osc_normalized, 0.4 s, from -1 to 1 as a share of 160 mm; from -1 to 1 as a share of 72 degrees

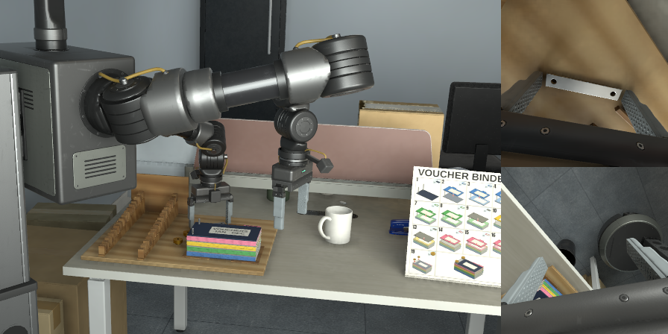R 432 -331 994, 0 0 -100, -96 -29 0, 110. L 662 200 775, -1 0 -100, 94 -34 -1, 110. Base. Camera -626 -1259 1489, 68 68 -27, 71 -70 3

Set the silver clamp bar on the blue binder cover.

[0.000, 0.000, 0.000, 0.000, 0.000, 0.000, -1.00, -0.003, 0.001, 0.000, 0.000, 0.000, 0.000, -0.60, 0.000, 0.000, 0.000]
